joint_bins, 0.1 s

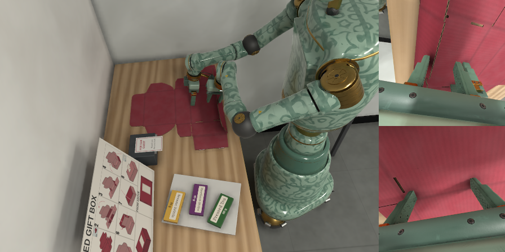R joints 44 10 -37 71 61 -110 59, 553 -144 16, 14 2 -99, -12 99 0, 99. L joints 66 8 -85 93 76 -98 32, 441 -55 77, 26 -14 -96, 96 16 24, 45. Torso joints 357. Base. Camera 414 914 1099, 10 -62 -78, -99 -6 -8

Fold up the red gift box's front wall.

128 128 128 128 128 128 128 231 127 128 129 123 127 133 121 99 128 128 128 128
